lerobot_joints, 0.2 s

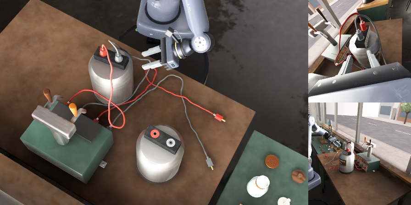R joints -25 24 93 -58 88 -56, 467 -16 278, 18 -86 -48, -98 -17 -6, 46. Torso joints 425. Camera 1224 89 1590, -41 -3 -91, -15 99 3
{"j1.pos": -25.4, "j2.pos": 23.9, "j3.pos": 93.1, "j4.pos": -58.3, "j5.pos": 87.8, "j6.pos": -56.4, "grip.pos": 42, "t1.pos": 425.3}

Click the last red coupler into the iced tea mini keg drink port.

{"j1.pos": -28.0, "j2.pos": 25.1, "j3.pos": 89.9, "j4.pos": -47.7, "j5.pos": 82.0, "j6.pos": -53.1, "grip.pos": 42, "t1.pos": 425.3}
